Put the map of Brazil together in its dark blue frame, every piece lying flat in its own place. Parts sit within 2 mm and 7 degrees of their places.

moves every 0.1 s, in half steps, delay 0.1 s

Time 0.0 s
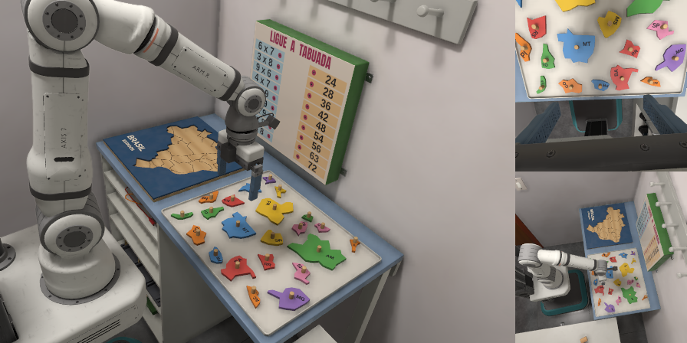C535 R505647448500600500565501424110e432545410

hold
B500500506
B500500521
B500500542
R499500502 B500500559
B500500566
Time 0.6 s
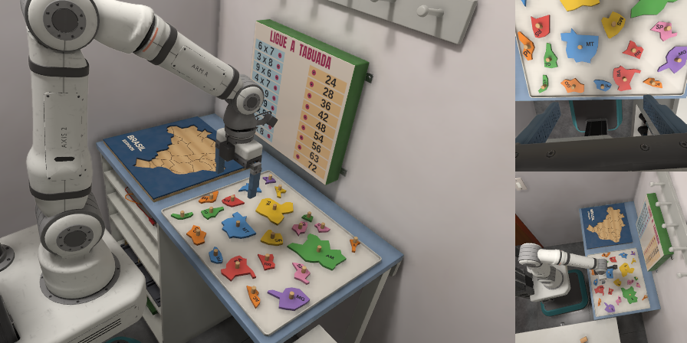C535 R503647451500600501567501426110e432545411

R499500502 B500501561
B501501545
R500500500 B503502533
B508502534
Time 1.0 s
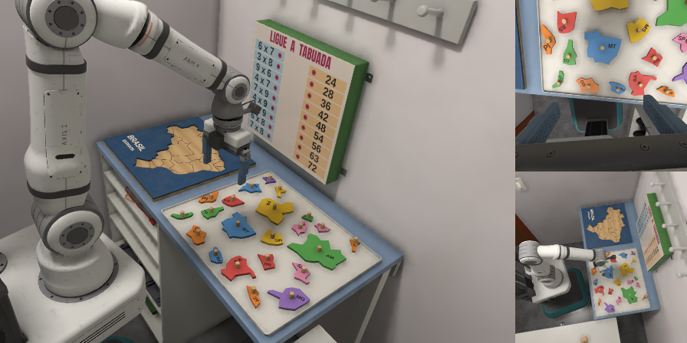C535 R496647462500600500576500435110e430545413

B512502542
B513502544
B509501534
hold
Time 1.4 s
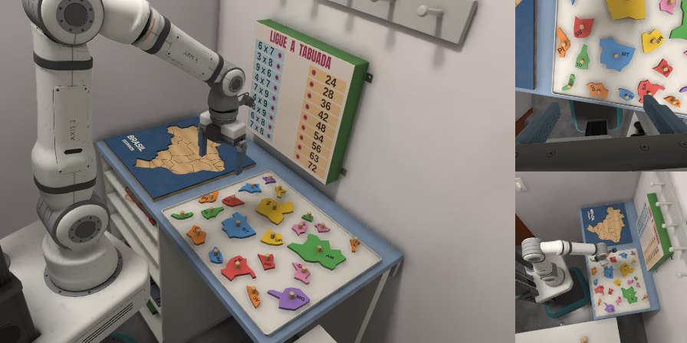C535 R493647472500600500581500441110e431545418

hold
R501500498
hold
hold
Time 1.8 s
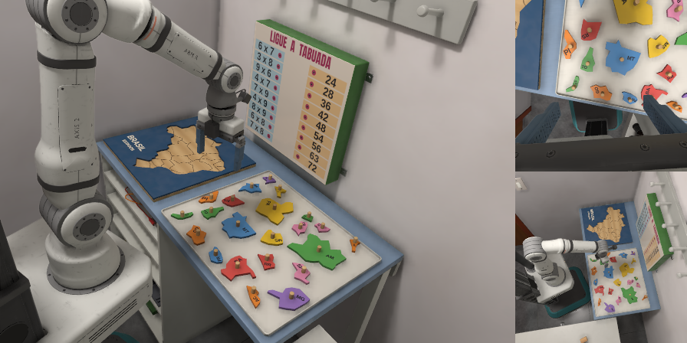C535 R492647474500600500582501443110e432545419

R500500500500500500460 B500500500
R505504498500500500460
R516510495500502500460
R539524487500504500460
R563538480500504500460
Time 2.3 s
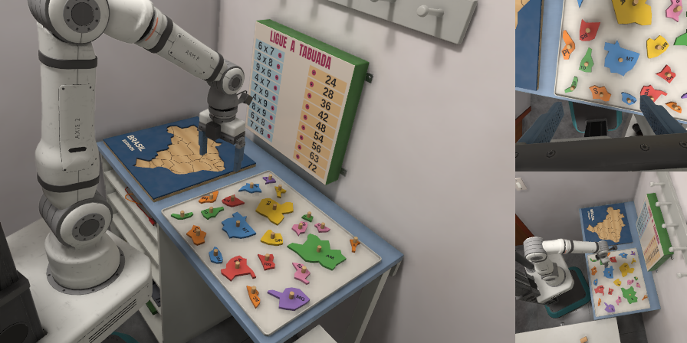C535 R494648474500600500582501443097e433545419

R587552475500506500460
R601560469500508500460
R608564465498508499460
R608566465499508497500
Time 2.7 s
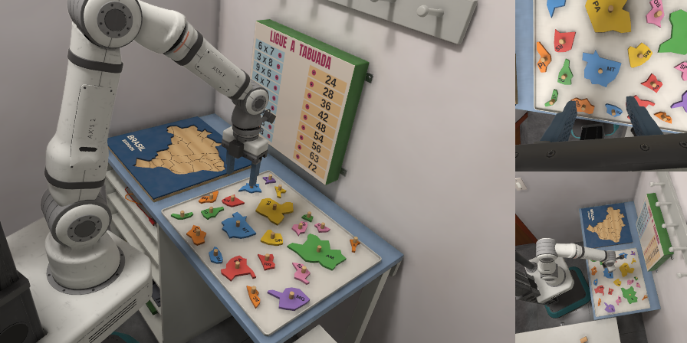C535 R511659469499600501579501439061e447548426

R609566468501508498500
R610566466501508498500
R610566466498508499500
R608566465498508499500
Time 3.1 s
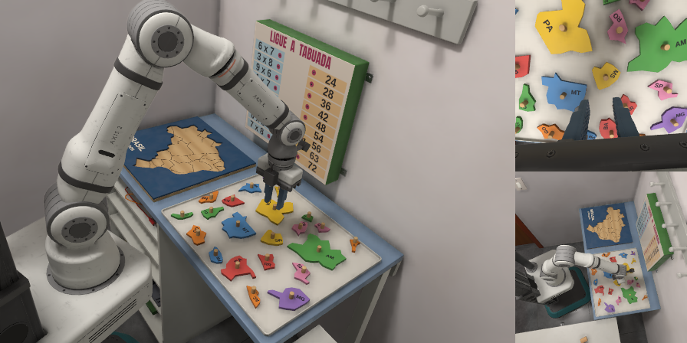C535 R534673461499600501575501434030e468557431

R607564467499508497500
R601560469499506497500
R581548476501506498500
R560534482
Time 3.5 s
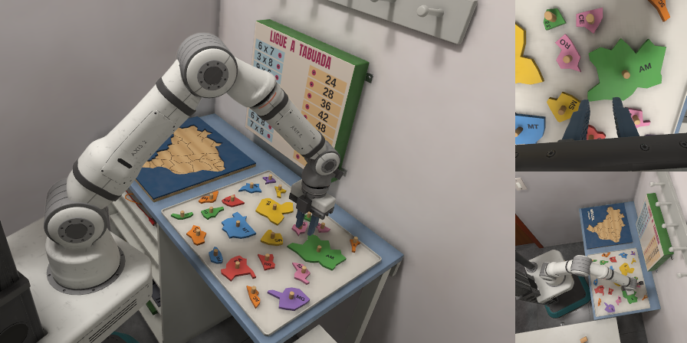C535 R557687454499600500572500430030e488570432

R533518490499502497500
R514508496
hold
hold
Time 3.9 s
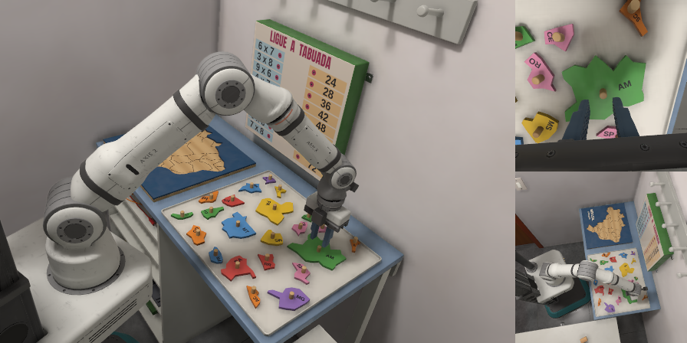C535 R565692452500600500570500429030e494576431

hold
R504512500
R507526499
R506536501
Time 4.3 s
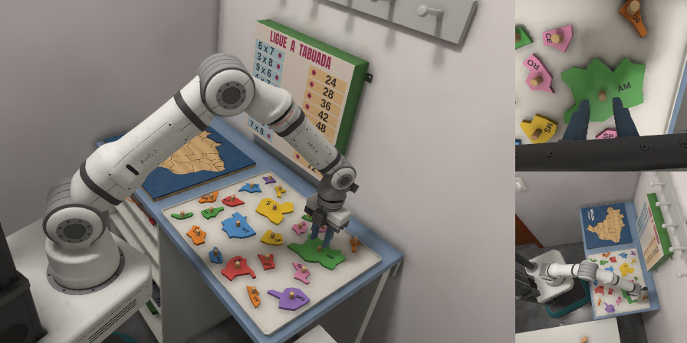C535 R566693452500600500570500429030e495577432

R502536501500500500470
R500524500
R500512500
hold
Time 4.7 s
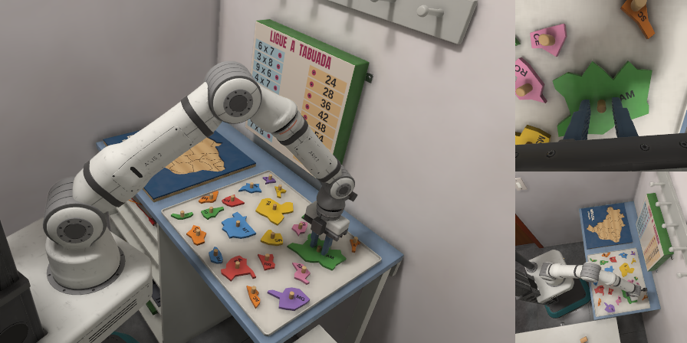C535 R566700452500600500570500429024e498581432

hold
hold
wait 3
R498490499
R498480499
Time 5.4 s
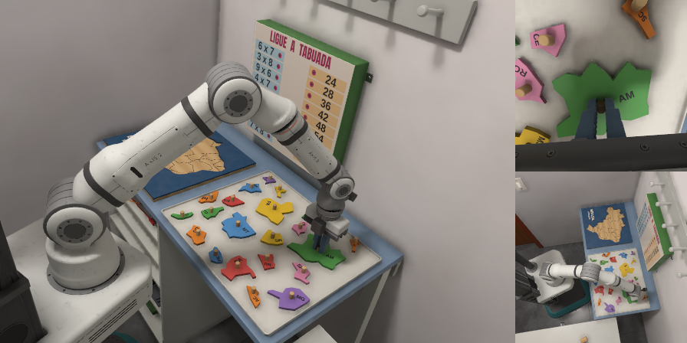C535 R566700452500600500570500429010e498581433

R500466500
R497456505
R484450521500502500500
R468452542500504500500
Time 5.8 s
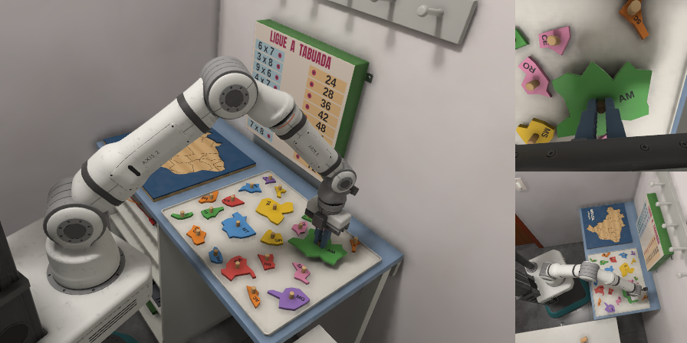C535 R566694452500600500570500429010e495577432

R449462568500506500500
R436474588500508500500
R427486599500508500500
R423496604502508501500
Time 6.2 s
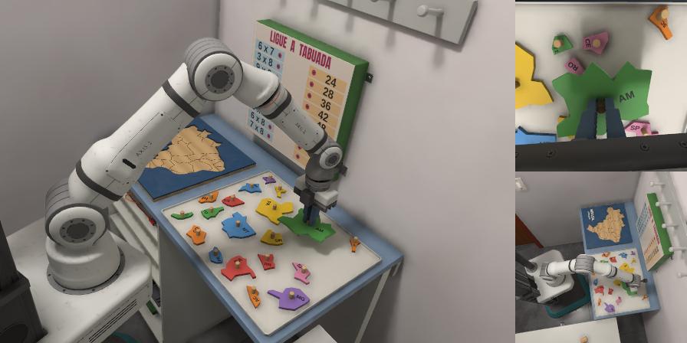C535 R556685466501600500567499426010e487571437

R422500605502510501500
R422500605502510501500
R422498605500508500500
R422500605500508500500
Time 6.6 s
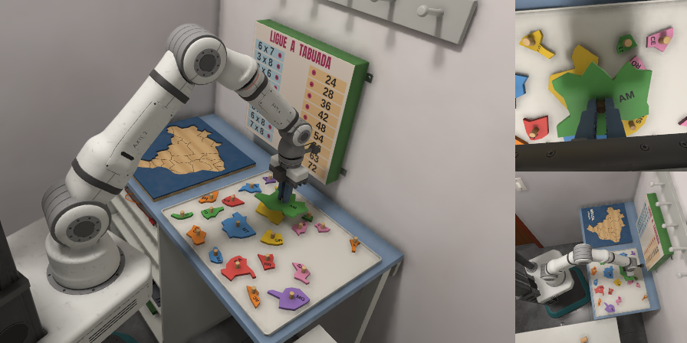C535 R539685488500600500562500421010e478569448

R422500605502510501500
R422500605502510501500
R425500605502508501500
R424500606500508500500
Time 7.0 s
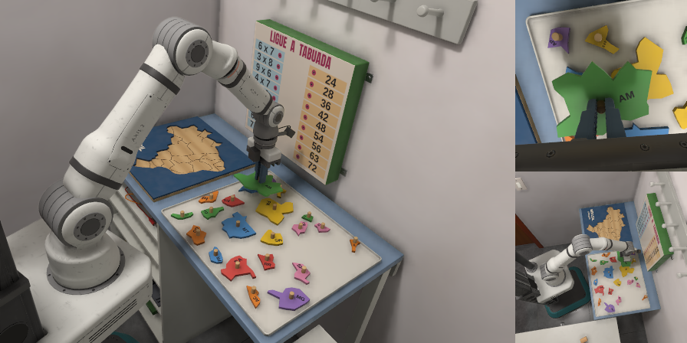C535 R522685511500600500556499417010e470569459

R423500604500508500500
R422498605502510501500
R422498605502510501500
R424500606502508501500
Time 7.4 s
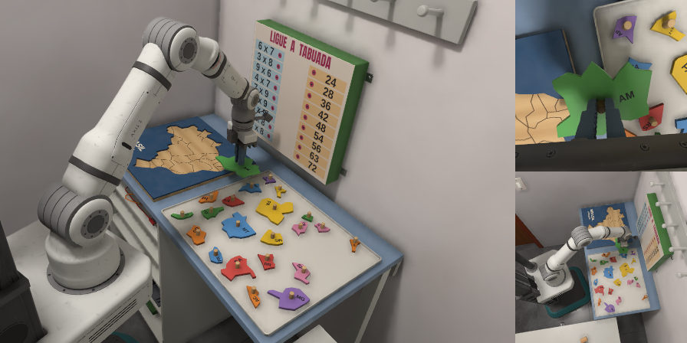C535 R505685534500600499551499414010e463573470

R425500605500508500500
R423500604500510500500
R422500605502510501500
R424500606502508501500
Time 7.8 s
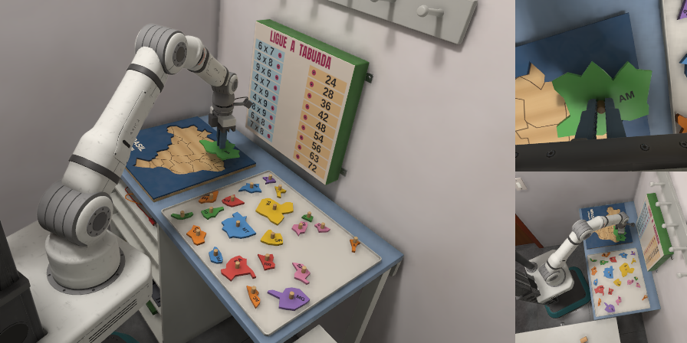C535 R489685556500600499544499410010e455581482

R424502606502508501500
R422504605502508501500
R424508602500508500500
R428512598501508498500
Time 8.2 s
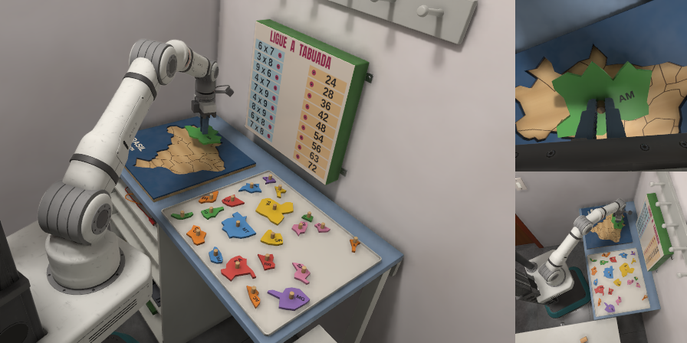C535 R472685579500600499539499408010e448595495

R442516580503508499500
R459512558502506501500
R480508532
R492506514
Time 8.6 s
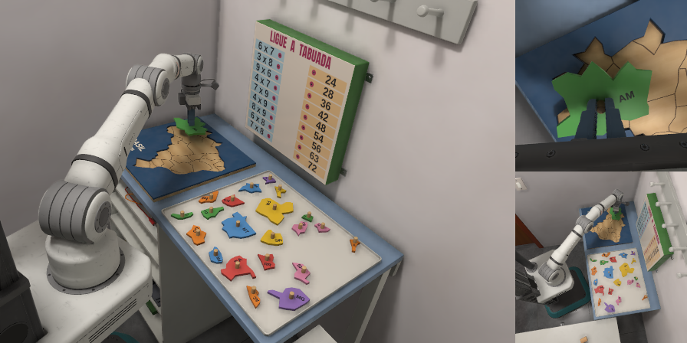C535 R459688596500600499534499406010e442616506

hold
R500498500
hold
hold
R496506498
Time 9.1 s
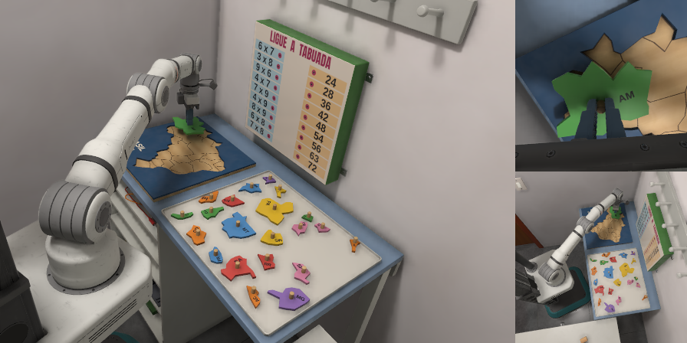C535 R458689598500600499534499406010e441620507

R492516498
R492524498
R496528498
R500526500
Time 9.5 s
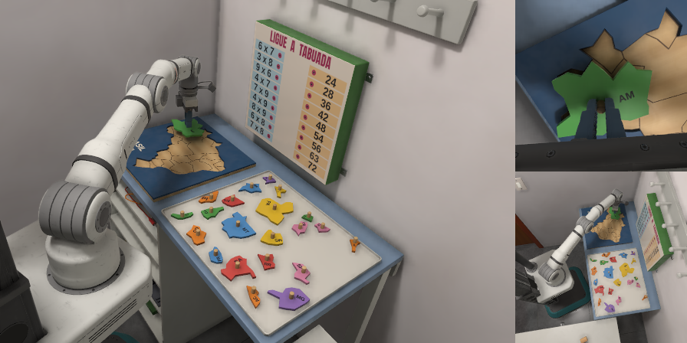C535 R457692597500600499534499406010e441620507

R500522500
R500514500
R501510498
hold
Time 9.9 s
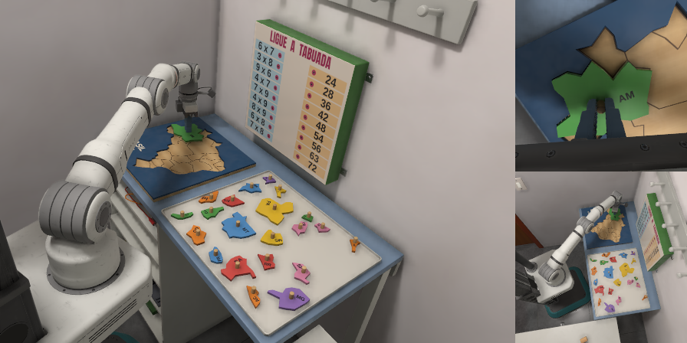C535 R457697597500600499534499406010e441622508

hold
hold
R498500499500500500510
R498500499500500500509
hold
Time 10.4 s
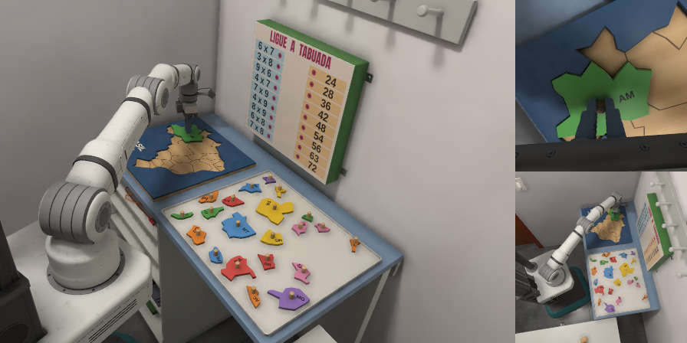C535 R457698597500600500534500406011e441622508

R500500500
hold
hold
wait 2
R500492500
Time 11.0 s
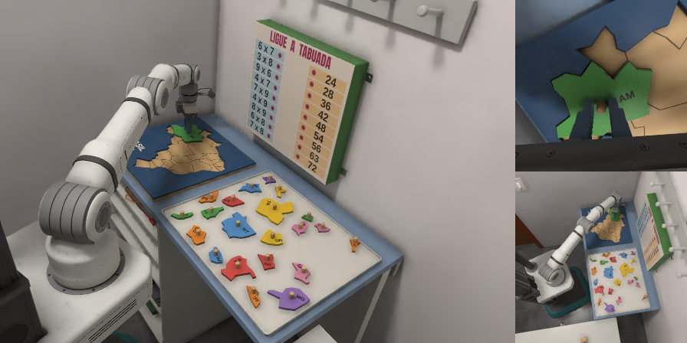C535 R457698597500600499534500406019e441622508

R500484500
R501472498
R504464493
R512460474500504500500
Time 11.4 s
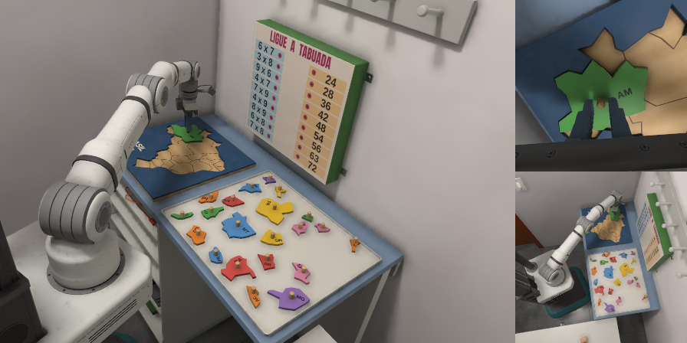C535 R457694597500600499534500406019e441620507

R522462451499506502511
R535468419498508504500
R546478395500512504500
R554488381499514506500
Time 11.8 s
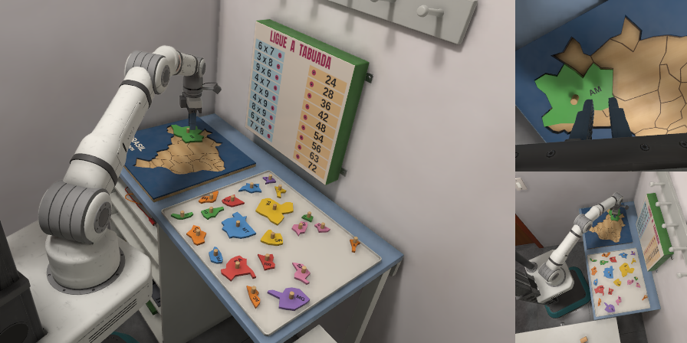C535 R463687584498600499529500404024e443603501

R555496375497514505500
R555500375497514505500
R556500373497512505500
R557500374497512505500
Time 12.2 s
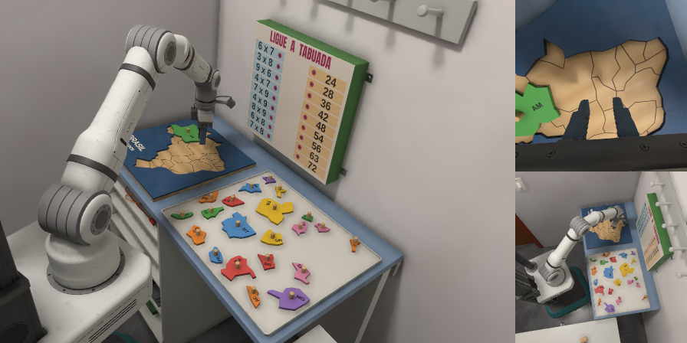C535 R475686558494600499518501402030e450582485

R556500376499514506500
R555500375499514506500
R555498375497514505500
R555500378497514505500
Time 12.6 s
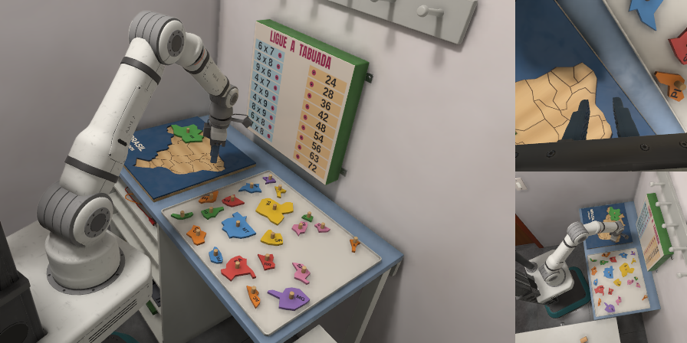C535 R487686532490599500508501400030e456570471

R555500378499514506500
R556500376499514506500
R555498378498514504500
R557498379498514504500
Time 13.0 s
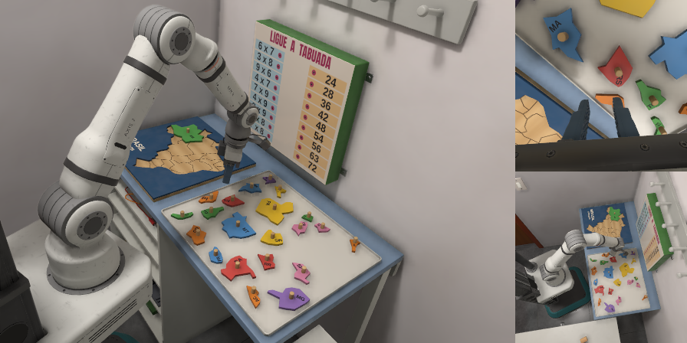C535 R499686505485599501498501400030e462564457

R557498379499514506500
R555500378499514506500
R555500378500514504500
R557504379500512504500
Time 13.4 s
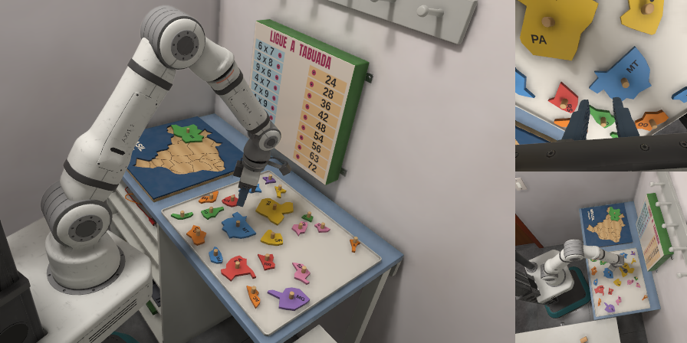C535 R511686479482598503487501401030e468561443

R557508379499512506500
R558514381499514506500
R554518388500512504500
R544520408499510502500
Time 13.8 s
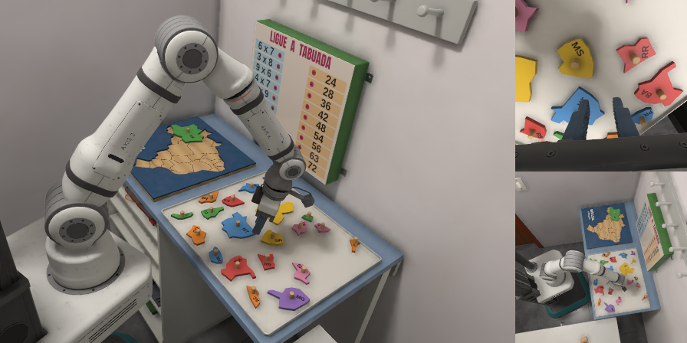C535 R523688453478597506477501403030e476561431

R532520433499508502500
R519516465
R509510487
hold
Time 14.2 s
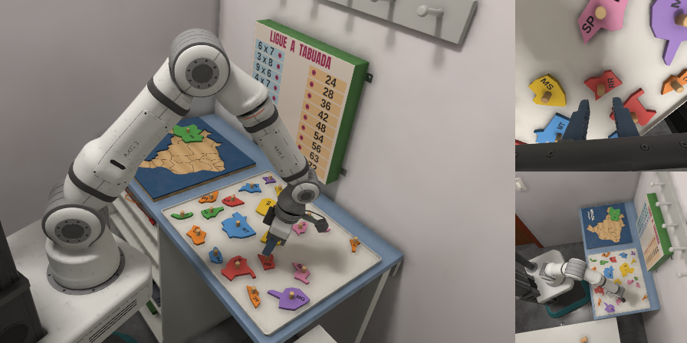C535 R529692441477597507473501404030e483564424

hold
R500500500
hold
R500502500
R502512501
R502524501
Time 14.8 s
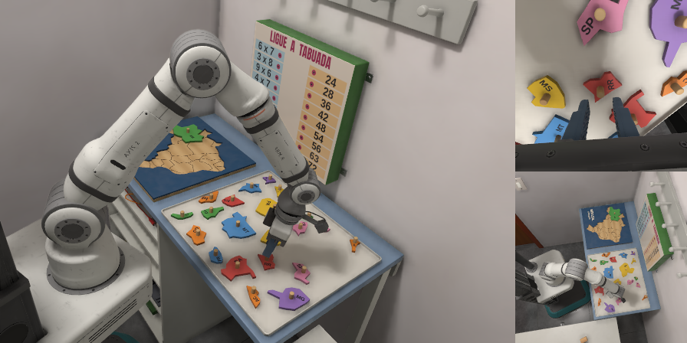C535 R529692441477597507473500404030e483565424

R500532500
R498532499500500500470
R500522500
R500510500
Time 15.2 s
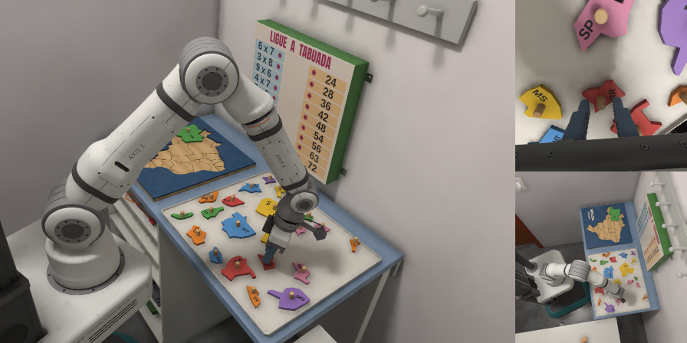C535 R530699441477597507473500404029e487568425

hold
hold
R500500500
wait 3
R500492500
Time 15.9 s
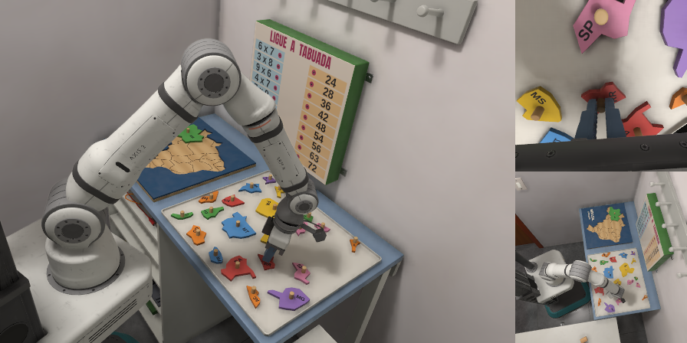C535 R530700441477597507473500404010e488569425

R500480500
R499466502
R496456507
R490450526500504500500
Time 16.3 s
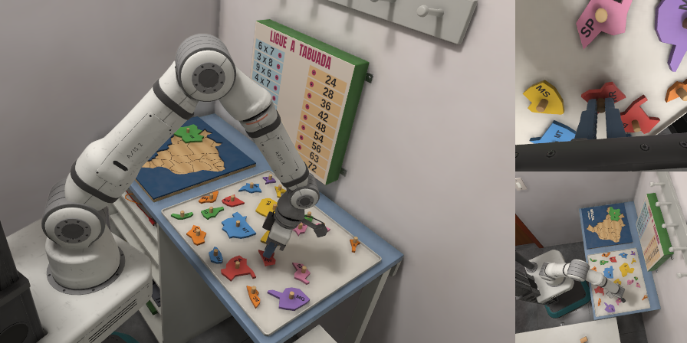C535 R529694441477597507473500404010e485567425

R482450549499508502500
R472460580500510500500
R466474604500514500500
R458488618502516501500
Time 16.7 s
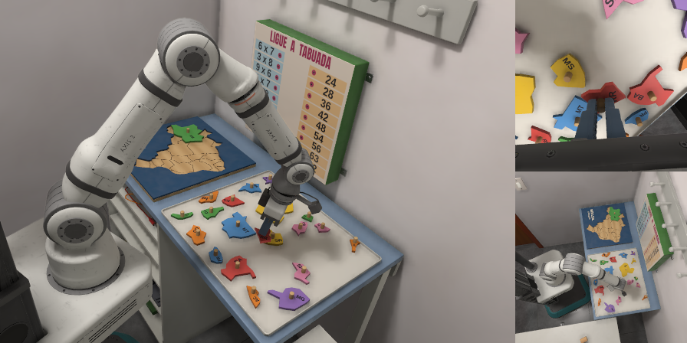C535 R525685454478597508467500406010e478562428

R457496625502516501500
R456500626502516501500
R456500626502518501500
R456500626503518499500
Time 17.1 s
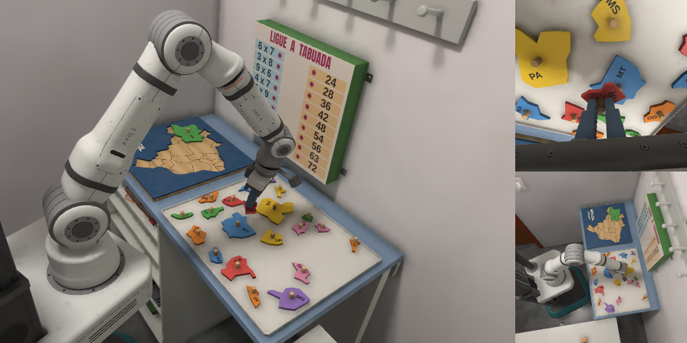C535 R515684481478597510456500410010e472561439

R456500626501516498500
R458502627500516500500
R458502627502518501500
R458500627502518501500
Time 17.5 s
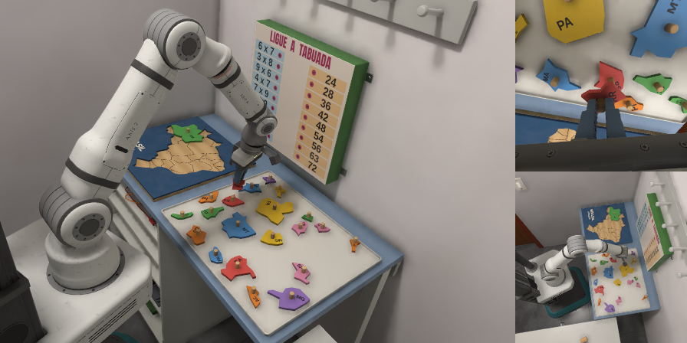C535 R506684508480597512445499416010e468564452

R456500626503516499500
R456502626503516499500
R458502627502518501500
R458500627500518500500
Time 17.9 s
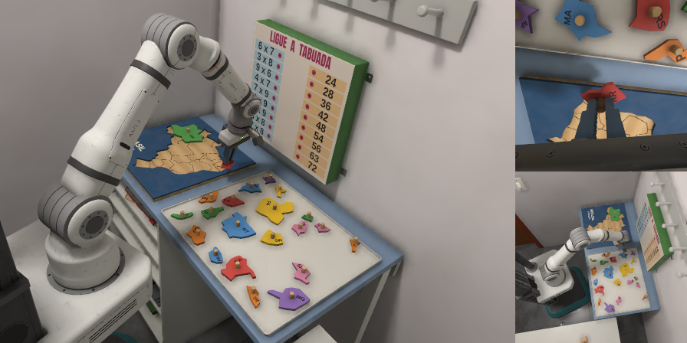C535 R496684535482597516435500424010e464570464

R458500627501516498500
R458500627503516499500
R458502627502518501500
R458506627502518501500
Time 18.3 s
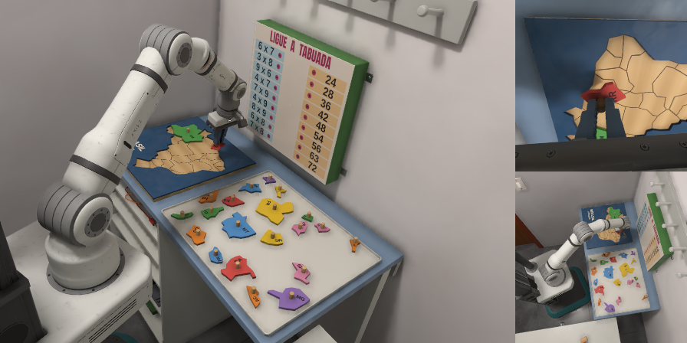C535 R487684562484597517426500432010e460579478

R458508627503516499500
R460512624503516499500
R463518619502516501500
R471520596500512500500
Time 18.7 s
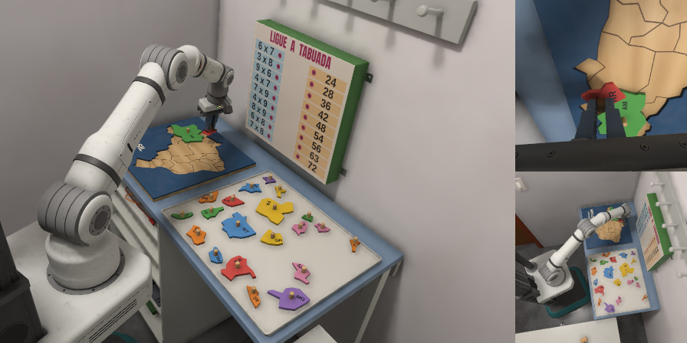C535 R477686588486597519419500442010e455595493

R479520568501510498500
R489514537503506499500
R496508516
hold
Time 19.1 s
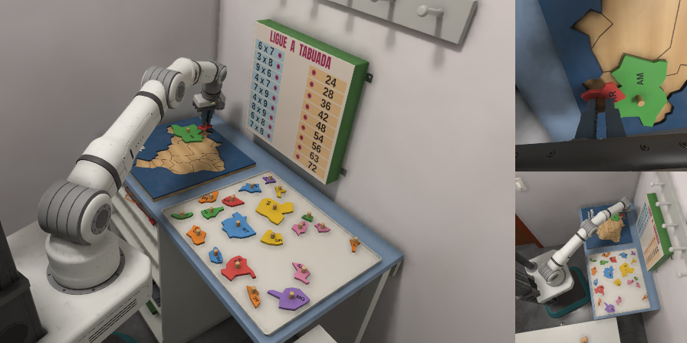C535 R473689601487597520416500447010e453613502

R500502500
R500500500
hold
R501500498
R501508498
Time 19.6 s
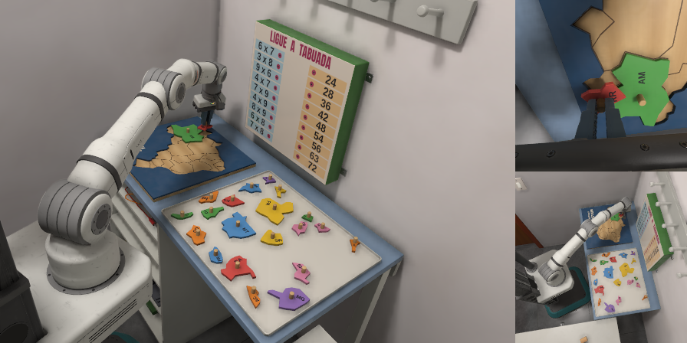C535 R473690601487597521416500446010e453614502

R501514498
R500522500
R500526500
R500524500
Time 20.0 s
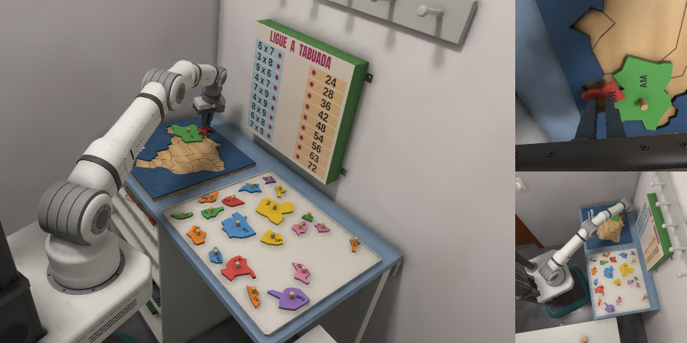C535 R473693601487597521416500447010e453615503

R500520500
R500512500
R500508500
hold
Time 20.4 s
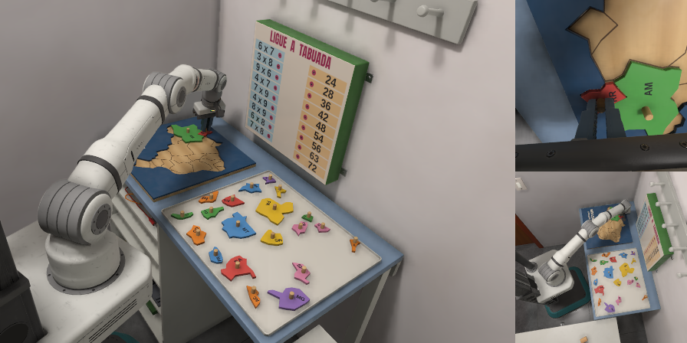C535 R473697601487597521415500447010e453617503

R499502497
hold
hold
R500502500500500500510
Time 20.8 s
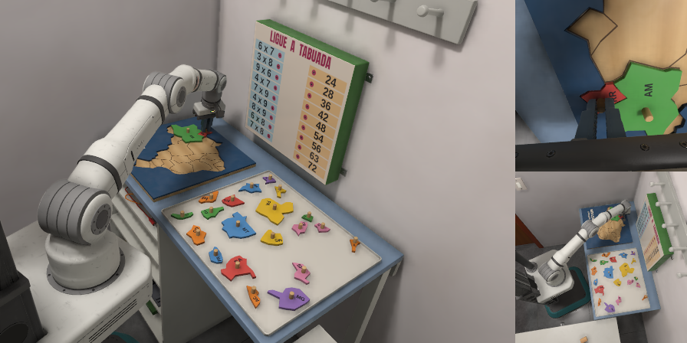C535 R473697601487597521415500447010e453617503

R500502500500500500509
hold
hold
hold
